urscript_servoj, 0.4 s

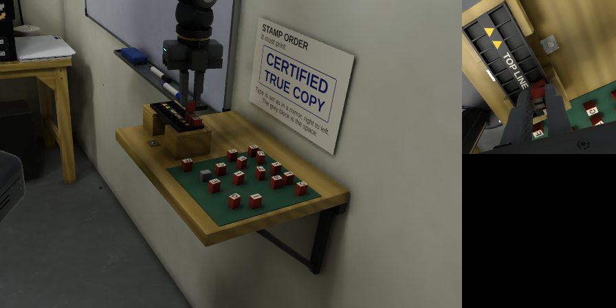R joints 43 43 81 0 56 -69, 418 -333 933, -1 0 -100, 44 -90 0, 16. Torso joints 528. Base. Camera -500 -464 1304, 88 3 -47, 9 -99 9
servoj([0.7468, 0.7527, 1.4118, -0.0070, 0.9789, -1.1983])
rq_move(217)
set_torso([0.528])
set_base([0.000, 0.000, 0.0000])

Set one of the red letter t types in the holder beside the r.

servoj([0.7140, 0.7571, 1.4045, -0.0055, 0.9811, -1.3562])
rq_move(254)
set_base([0.000, 0.000, 0.0003])
